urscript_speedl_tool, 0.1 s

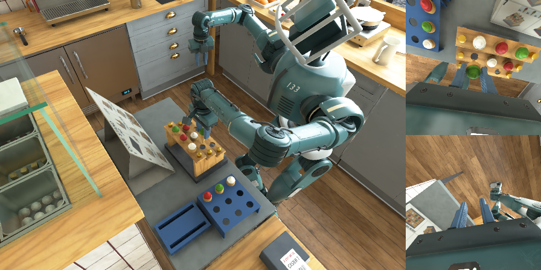R -17 748 1075, -1 100 0, 95 1 31, 29. L -8 755 638, 0 100 -1, -61 0 79, 32. Base. Camera 966, -1 77 64, 100 1 0

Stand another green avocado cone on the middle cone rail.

speedl(in_tool([0.000, 0.000, 0.000, 0.00, 0.00, 0.00]), a=5) # right
rq_move(188) # right
speedl(in_tool([0.004, 0.005, 0.024, 0.00, 0.00, 0.00]), a=5) # left
rq_move(182) # left
set_base([0.000, 0.000, 0.00])
